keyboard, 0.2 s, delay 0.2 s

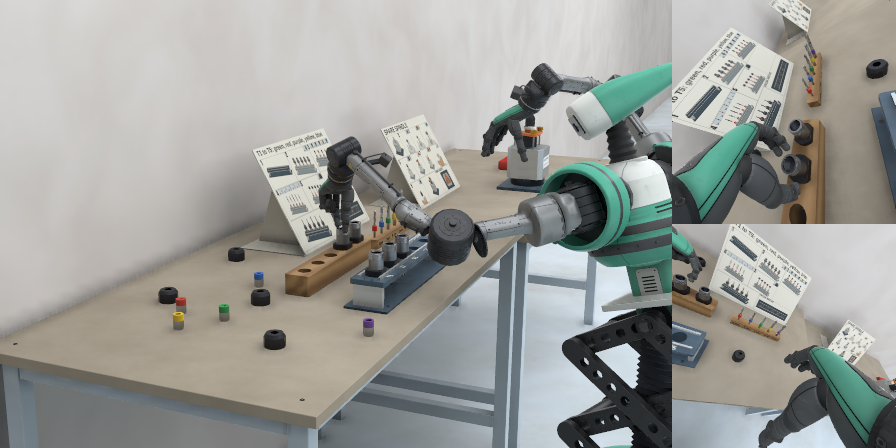R 425 417 2402, 0 100 0, -71 0 70, 96, tips 15 -12 123, 21 106 124, 4 106 125, -13 107 122, -28 104 102. L 16 563 2264, 1 100 -1, 17 -1 -99, 47, tips 15 -16 125, 24 -78 126, 6 -78 125, -10 -40 66, -21 -40 59. Base. Camera 1473, 0 24 97, 100 0 0

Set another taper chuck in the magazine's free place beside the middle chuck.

L> f8 w1 x16 thumb 0 -3 0 index 0 4 0 middle 0 4 0
